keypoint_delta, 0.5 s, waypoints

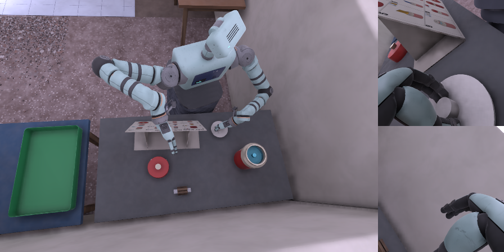R -1 779 185, 13 94 -31, 37 -34 -87, 81, tips 13 -10 103, 18 89 104, 3 90 105. L 323 1139 381, 0 100 0, 94 0 35, 33, tips 13 -17 105, 20 -62 105, 5 -62 106. Base. Camera 1172, 9 94 32, 100 -10 0

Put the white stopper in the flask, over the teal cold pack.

R499500500501501500501500500 L500500500479501491523501508t500496500i500510500m500505500 B500500500
